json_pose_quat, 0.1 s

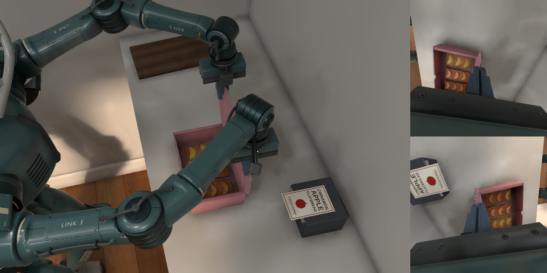R 598 -118 1039, 0 0 -100, -100 -2 0, 2. L 593 132 1039, 1 0 -100, 100 2 1, 2. Base. Camera 388 -658 1932, 12 59 -80, 98 -21 -1
{"right": {"position": [0.598, -0.118, 1.039], "rotation": [0.001, 0.713, -0.701, 0.002], "gripper": 0.002}, "left": {"position": [0.593, 0.132, 1.039], "rotation": [0.003, 0.699, 0.715, 0.004], "gripper": 0.002}, "base": [0.000, 0.000, 0.000]}

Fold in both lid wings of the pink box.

{"right": {"position": [0.596, -0.118, 1.039], "rotation": [0.001, 0.678, -0.735, 0.002], "gripper": 0.000}, "left": {"position": [0.592, 0.131, 1.039], "rotation": [0.003, 0.664, 0.748, 0.004], "gripper": 0.000}}
